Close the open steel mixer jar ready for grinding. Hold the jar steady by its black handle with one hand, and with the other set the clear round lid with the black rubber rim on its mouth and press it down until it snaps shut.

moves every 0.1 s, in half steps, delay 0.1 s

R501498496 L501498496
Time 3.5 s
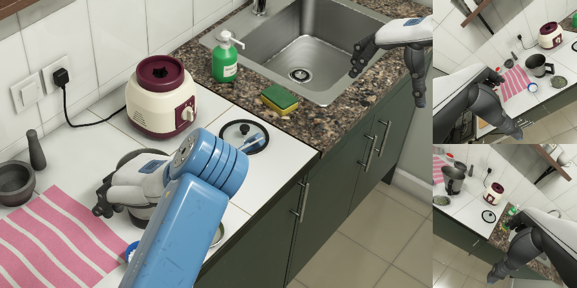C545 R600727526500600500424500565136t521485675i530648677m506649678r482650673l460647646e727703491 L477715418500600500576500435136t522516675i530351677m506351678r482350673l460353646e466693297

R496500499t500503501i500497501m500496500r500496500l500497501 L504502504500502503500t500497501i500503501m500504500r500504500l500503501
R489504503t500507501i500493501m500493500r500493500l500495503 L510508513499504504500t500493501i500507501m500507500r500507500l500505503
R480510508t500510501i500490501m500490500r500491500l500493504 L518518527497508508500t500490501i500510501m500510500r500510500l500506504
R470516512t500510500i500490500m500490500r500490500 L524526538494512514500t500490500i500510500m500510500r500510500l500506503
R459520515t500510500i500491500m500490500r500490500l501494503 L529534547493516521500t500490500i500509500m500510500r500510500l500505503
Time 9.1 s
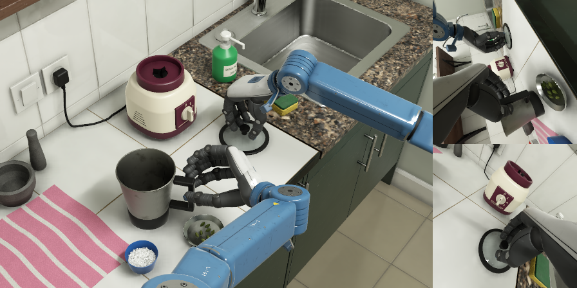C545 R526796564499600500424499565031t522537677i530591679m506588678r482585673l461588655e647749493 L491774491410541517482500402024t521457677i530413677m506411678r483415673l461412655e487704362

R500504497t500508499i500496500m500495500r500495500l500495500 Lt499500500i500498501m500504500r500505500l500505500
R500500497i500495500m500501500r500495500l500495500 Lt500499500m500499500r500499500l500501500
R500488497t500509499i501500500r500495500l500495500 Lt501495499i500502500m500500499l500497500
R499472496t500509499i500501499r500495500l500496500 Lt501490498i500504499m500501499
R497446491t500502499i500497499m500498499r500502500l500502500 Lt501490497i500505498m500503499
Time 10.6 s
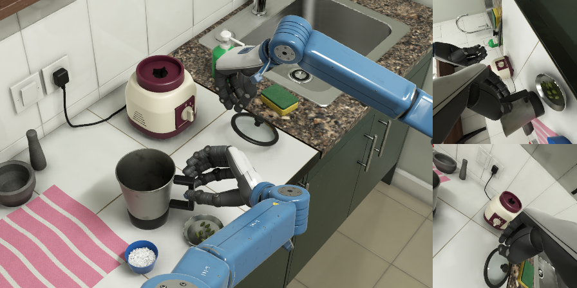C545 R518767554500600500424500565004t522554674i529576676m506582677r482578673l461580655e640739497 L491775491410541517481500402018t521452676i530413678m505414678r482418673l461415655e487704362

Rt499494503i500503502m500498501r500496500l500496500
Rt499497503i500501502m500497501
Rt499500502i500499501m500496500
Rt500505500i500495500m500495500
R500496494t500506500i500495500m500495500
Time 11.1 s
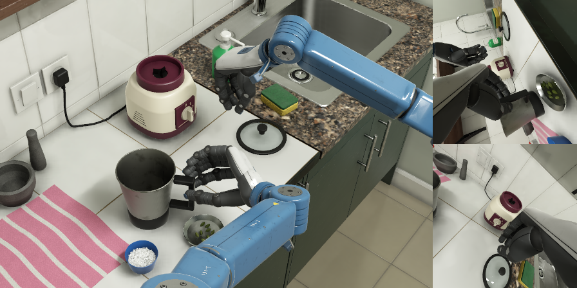C545 R518767554500600500424500565005t521552677i529578678m506578678r482574673l460577655e640739497 L491775491410541517481500402018t521452676i530413678m505414678r482418673l461415655e487704362

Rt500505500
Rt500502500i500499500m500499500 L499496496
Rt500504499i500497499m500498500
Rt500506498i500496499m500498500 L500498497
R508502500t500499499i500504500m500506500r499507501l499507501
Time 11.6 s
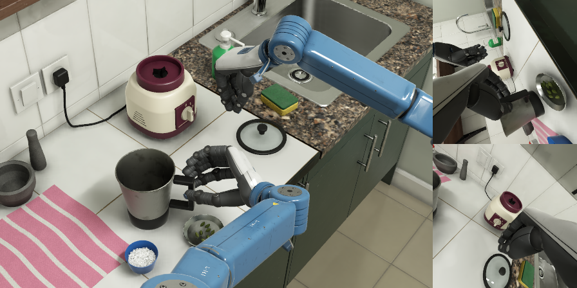C545 R518767554500600500424500565000t521557677i530574678m506573678r482574673l460576655e640739497 L491774491410541517481500402018t521452676i530413678m505414678r482418673l461415655e487704362

R518510504t500484501i500515502m500522502r499518501l497519502
R532522513t501476501i501527501m500528502r500524500l500530500
R539532517t500474500i500527499m500518499r501525499
R552540524t500482499m500513498l502513498
R559544526i500508499m500508499r500508499l501505499
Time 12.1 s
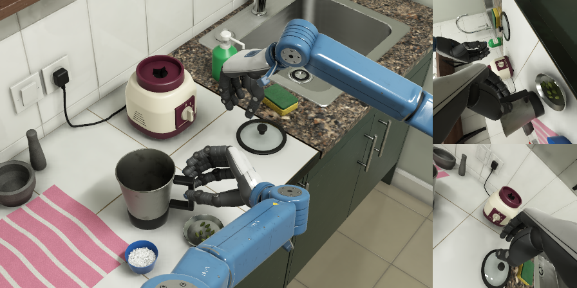C545 R523772557500600500424500565042t522535677i530599679m506599679r482600673l460605656e645741497 L491775491410541517481500402018t521452676i530413678m505414678r482418673l461415655e487704362

R556542526i500503500m500506500
R549538522r500501500
R538528516
R527518510
R514508503
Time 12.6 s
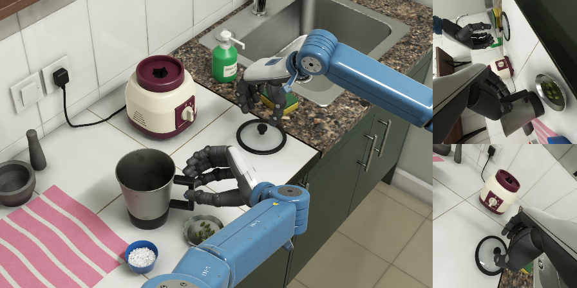C545 R537782563500600500424500565060t521525676i530607678m506607678r482608672l461610655e657745496 L491775491410541517481500402018t521452676i530413678m505414678r482418673l461415655e487704362

Lm501505498
R500496497
hold
R500498497t500502500i500498500m500498500r500499500l500498500
R500508497t500505500i500495500m500495500r500495500l500495500
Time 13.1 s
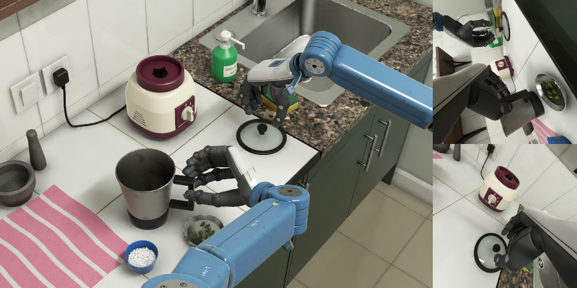C545 R538784564500600500424500565060t521525676i530607678m506607678r482608673l461610655e658745496 L491775491410541517481500402018t521452676i530413678m506414678r482418673l461415655e487704362

R500522497i500495500m500495500l500495500
R500536494t500504500i500495500m500495500r500495500l500495500
R500540494t500503500i500495500m500495500r500495500l500495500
R499538496t500503500i500495500m500495500r500495500l501495500
R500530497t500503500i500495500m500495500r500495500l501495500
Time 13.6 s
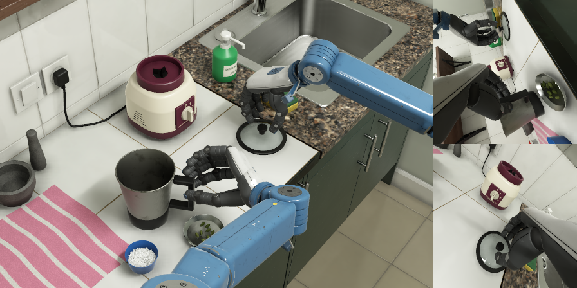C545 R538791564500600500424500565047t522531676i530600678m506600678r482601673l460603655e659748495 L491775491410541517482500402018t521452676i530413678m506414678r482418673l461415655e487704362

R500522497t500504500i500495500m500495500r500495500l500495500
R501516496i500495500m500495500r500495500l500495500
R500508497t499504500i500495500m500495500r500495500l500495500
Rt499504500i500495500m500495500r500495500l500495500
R501504496t500504500i500494500m500495500r500495500l500495500
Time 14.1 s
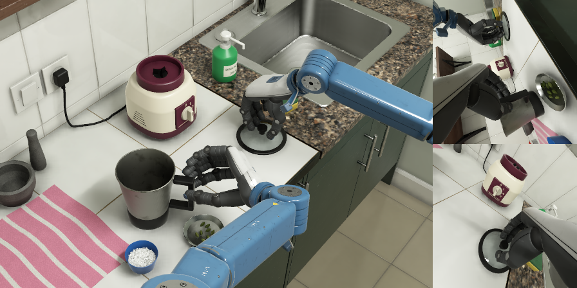C545 R538796564500600500424500565035t522536676i530593678m506591678r482593673l461594655e659750494 L491775491410541517481500402018t521452676i530413678m506414678r482418673l461415655e487704362

Rt500505500i500493499m500495500r500495500l500495500
Rt500506500i500492499m500495500r500495500l500495500
Rt500506500i500493500m500495500r500495500l500495500
Rt500506500i500495500m500495500r500495500l500495500
Rt500508499i500500499m500500499r500495500l500495500
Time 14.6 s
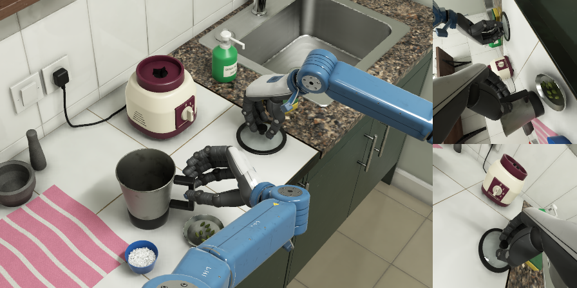C545 R538796564500600500424500565024t522539677i530585678m506584678r482584673l461586655e658750494 L491775491410541517481500402018t521452676i530413678m506414678r482418673l461415655e487704362

R501504496t500509499r500495500l500495500 L500496497
R501500496t500509499r500495500l500495500
R500490497t500509499r500495500l500496500
R499474496t500504499i500501500r500499500l500499500
R496448493t500505498i500497499m500498499r500504500l501505500e493480510
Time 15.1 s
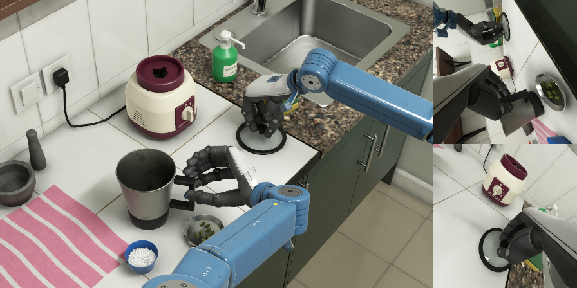C545 R538796564501600499424501565019t522546677i530587678m506586678r482576673l460578655e658750494 L491775491410541517481500402018t521452676i530413678m506414678r482418673l461415655e487704362

R492428489t500508498i499495499m500496499
R485412481t500511497i499494498
R478406474
R472412469t500511497i500494498m500496498
R471426467
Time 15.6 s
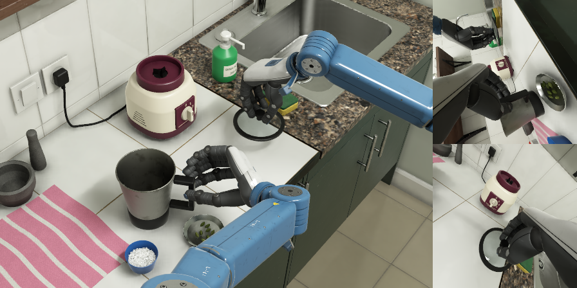C545 R535779561500600500424500565018t522546677i530586678m505585678r482580673l461583655e656744497 L491774491410541517482500402018t522452676i530413678m506414678r482418673l461415655e487704362

R473446473
R479462479
R490480487
hold
hold
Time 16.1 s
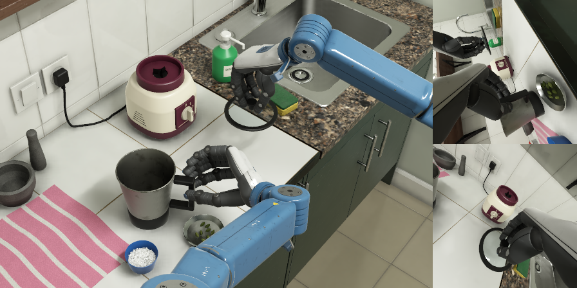C545 R529767556500600500424500565017t522547677i530586678m505585678r482580673l461583655e650740498 L491775491410541517481500402018t522452676i530413678m506414678r482418673l461415655e487704362

R500496497
R499494496t500512497m501496499
R492486491t501518495i499491498m501494498
R482478487t501519494i499490497
R469464480
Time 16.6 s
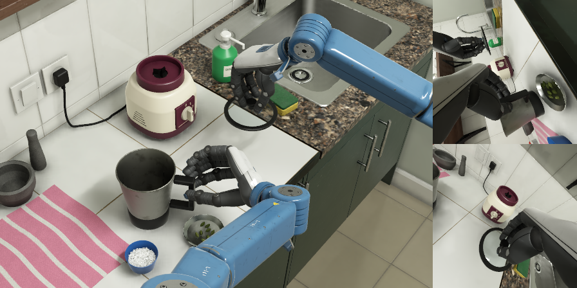C545 R529766555500600500424500565017t522547677i530586678m506585678r482580673l461583655e650740498 L491774491410541517482500402018t522452676i530413678m506414678r482418673l461415655e487704362

R456452473m500493498
R444438466
R430430460
R423428456
R418432451 Lm500506497
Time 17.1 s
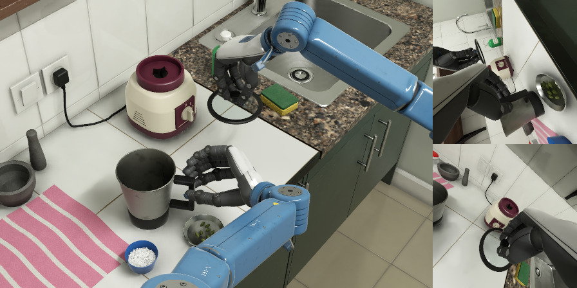C545 R516754549500600499424500565016t522548677i530586678m505585678r482580673l461583655e636735497 L491774491410541517482500402018t522452676i530413678m506414678r482418673l461415655e487704362

R416438448
R414446447e411454478
R410456443
R407468440
R409486433
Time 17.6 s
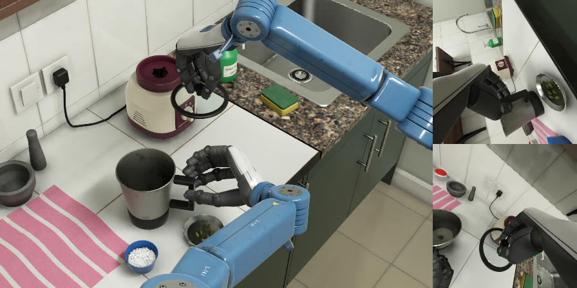C545 R493740537500600499424501565016t522548676i530586678m505585678r482580673l461583655e615724493 L491774491410541517482499402017t522453676i530413678m506414677r482418673l461415655e487704362

R414500427
R424512417
R436520409
R451530402
R464534401
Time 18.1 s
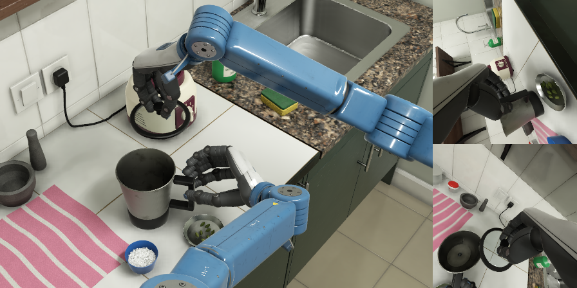C545 R472741519501600499424501565016t522548676i530586678m505585678r482580673l461583655e597722482 L491775491410541517482499402017t521453676i530413678m506414677r482418673l461415655e488704362

R477534411e479526473
R486528426t500518495i500489497m501493497
R493522445
R498514458
R500506477
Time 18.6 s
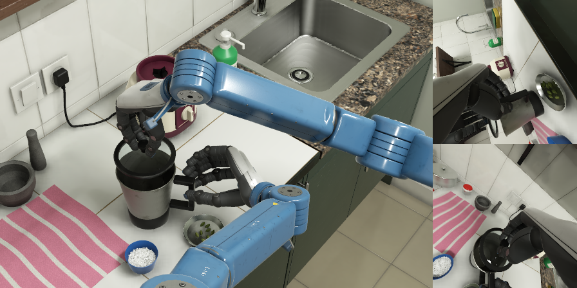C545 R465750498500600500424500565016t522547677i530585678m506585678r482580673l461583655e593729477 L491774491410541517481500402017t521453676i530413678m506414677r482418673l461415655e487704362

hold
R501498499500500500500
hold
hold
R504508504497500500500
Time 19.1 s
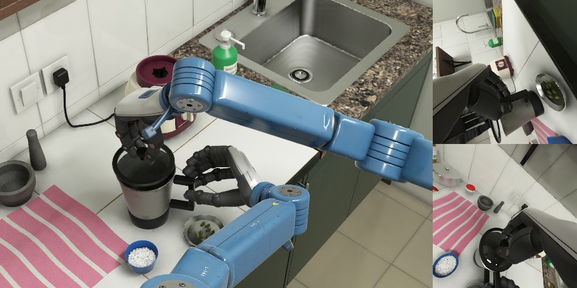C545 R465751496500600500424500565016t521547677i530585678m506585678r482580673l461583655e592730476 L491774491410541517481500402018t521453676i530414678m506414677r482418673l461415655e487704362

R507520510494500500500
R506526509
R503522503
R501518499
R501516496
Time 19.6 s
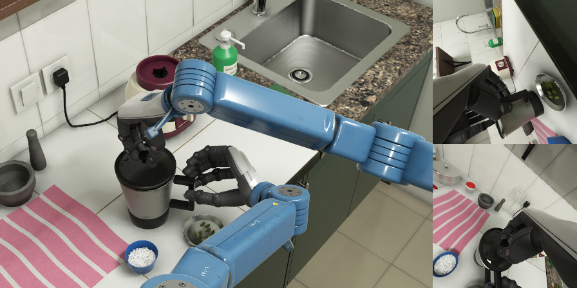C545 R466756497500600497424502565016t521547677i530585678m506585678r482580673l461583655e594732476 L491775491410541517481499402018t521453676i530414678m506414677r482418673l461415655e487704362

R501516496
R501524496
R500534497
R499542496t502520494i499492497m500495498
R499542496
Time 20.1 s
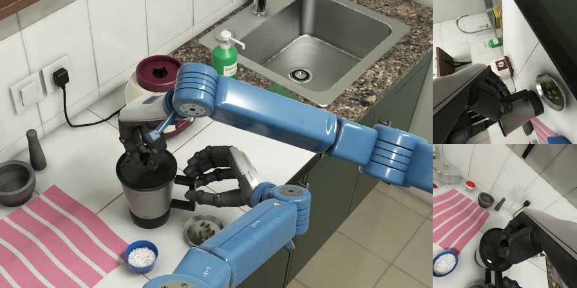C545 R466758498499600497424501565016t521547677i530584678m506584677r482580673l461583655e594734476 L492774490410541517481500402018t522453676i530414678m506414677r482418673l461415655e488704363

L497498500
hold
hold
R500526497
R500510497
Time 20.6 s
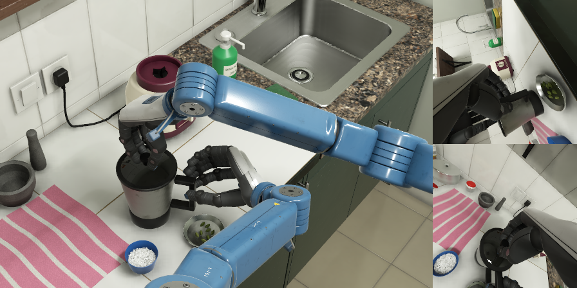C545 R466758497500600497424502565016t521548677i530585678m505585677r482580673l461583655e594733475 L492774490410541517481499402018t522453676i530414678m506414677r482418673l461415655e488704363

R500500497
R501490496
L500496494
R503488494
hold
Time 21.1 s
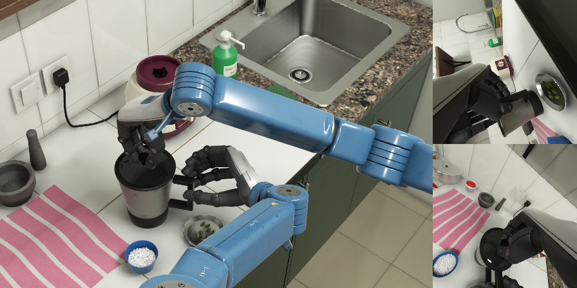C545 R466757498500600497424502565016t521549677i530586678m505586678r482580673l461583655e594734476 L491775491410541517481500402018t521453676i530414678m506414677r482418673l461415655e487704362

hold
R503498497t501514496i499493498m501495499 Lt501494499i500503499m500504499
R501502499t500505499i500498500m500498500 Lt500498500i500501500m500501500
R501502499t500499500i500501500m500501500 L503498497t500500499i500499500m500499500
R500496497r500501500l500501500 L504496499t500500499r500499500l500499500
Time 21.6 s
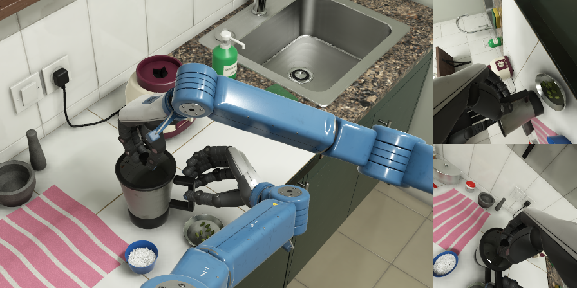C545 R466757497500600498424501565017t521548677i530586678m505586678r482580673l461583655e594734476 L491774490410541517481500402019t522454677i530413678m506414678r482418673l461415655e487704362

R501484496t500499500m500501500r500502500l500502500e492486500 L513492496t500501500i500499500m500499500r500498500l500498500
R501468496i500501500m500501500r500502500l500502500e490478501 L527486493t500501500i500499500r500498500l500498500
R503442497t500498499i500503499m500503499r500504500l500504500e486466503 L545476489t500503500i500497500m500497500r500496500l500496500
R501426496t500493499i500507500m500506499r500508500l500508500 L562470486t500506500i500493500m500493500r500492500l500492500
R501418496t500490500i500510500m500509500r500511500l500514500 L567468485t500509500i500490500m500490500r500486500l500486500e514492520
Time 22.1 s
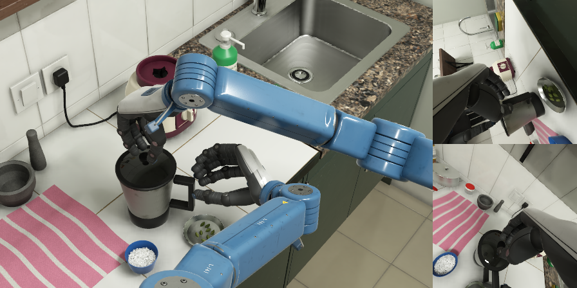C545 R466750497500600498424501565023t521545676i530589677m505589678r482584673l461587655e594730477 L498771489410541517481500402025t521457676i530410678m506410678r482414673l461411655e488703363

R501422496t500489500i500511500m500510500r500511500l500515500 L565470486t500511500i500489500m500489500r500485500l501487500e515492521
R501436499t500490500i500510500m501510500r500512500l500513500 L551476489t500511500i500489500m500489500r500488500l500487500e515492521
R501456499t500490500i500510500m501510500r500513500l500511500 L538484490t500511500i500490500m500489500r500489500l500488500
R501478499t500490500i500510500m500510500r500513500l500511500 L517490494t500511500i500490500m500489500r500489500l500488500
Rt500491500i500508500m500508500r500511500l500509500 L506494497m500494500
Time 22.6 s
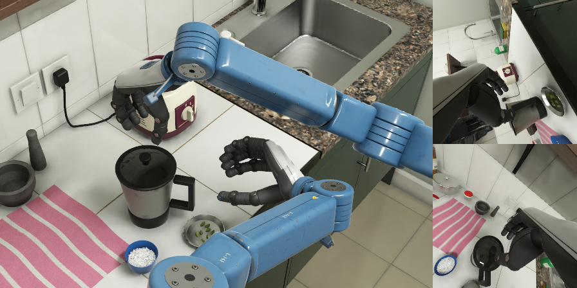C545 R466734497500600497424501565057t521528676i530607678m506606678r482604673l461609655e590721477 L511766487410541517481500402059t521473677i530393678m506392678r482393673l461390655e491701368

Lm500497500
Ri500501500
hold
hold
L503498497
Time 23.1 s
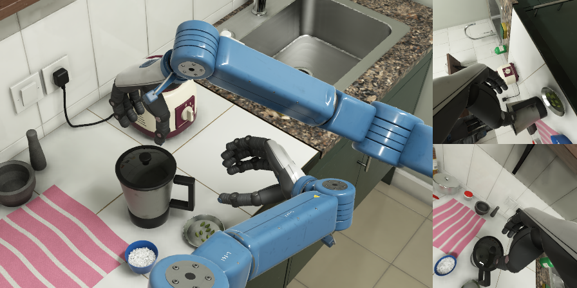C545 R466734497500600497424502565070t521521676i530612678m506612678r482613673l461616655e590720477 L511765487410541517482500402070t521479676i530388678m506388678r482388673l461384655e491700368

hold
hold
hold
hold
hold
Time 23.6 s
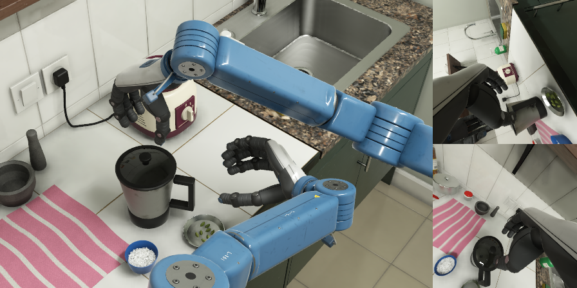C545 R466734497500600497424502565070t521521676i530612678m506612678r482613673l461616655e590720478 L512765487410541517482500402070t521479676i530388678m506388678r482388673l461384655e492700368

done
